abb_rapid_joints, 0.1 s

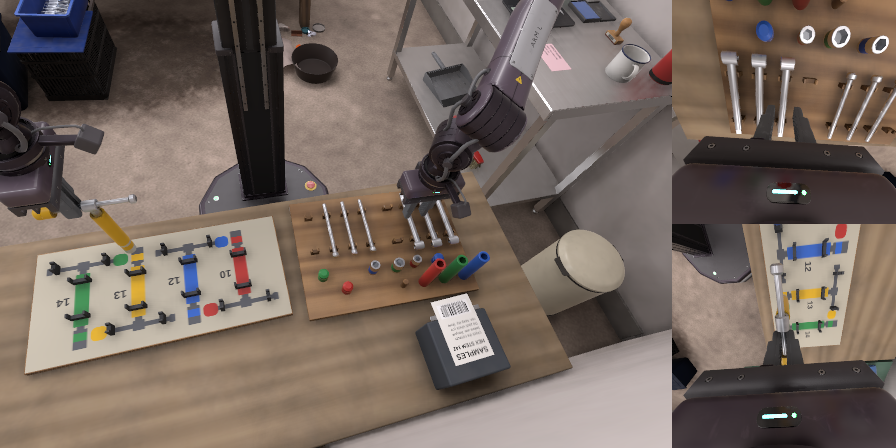R joints 116 67 -131 118 -71 1 -133, 396 -312 1008, -1 0 -100, 100 2 -1, 7. L joints 54 57 -78 97 -73 -21 124, 422 276 872, 0 0 -100, -2 -100 0, 26. Torso joints 840. Base. Camera 754 -50 1522, -44 21 -87, 23 97 11
T_ROB_R: MoveAbsJ [116.4,66.8,-131.3,118.0,-70.7,1.3,-133.2], vmax, fine, tool0;
T_ROB_R: g_MoveTo 6.6;
T_ROB_L: MoveAbsJ [53.6,57.0,-77.8,97.5,-72.8,-21.4,124.1], vmax, fine, tool0;
T_ROB_L: g_MoveTo 25.7;
Set_torso [840.2];
Set_base [0.0,0.0,0.0];

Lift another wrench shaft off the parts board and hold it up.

T_ROB_R: MoveAbsJ [116.6,66.9,-131.2,118.1,-70.8,1.4,-133.3], vmax, fine, tool0;
T_ROB_R: g_MoveTo 0.0;
